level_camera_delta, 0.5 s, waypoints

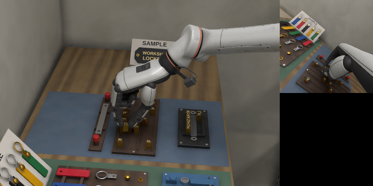R -19 731 1070, -18 98 -1, -98 -18 -3, 0, tips 21 51 176, 23 81 178, 9 62 96, -14 58 86, -30 57 77. Base. Camera 799, 1 51 86, 100 -3 0

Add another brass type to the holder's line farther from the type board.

R600490538500507499500t501512496i502490497m500501493r499503494l499502495 B500500500
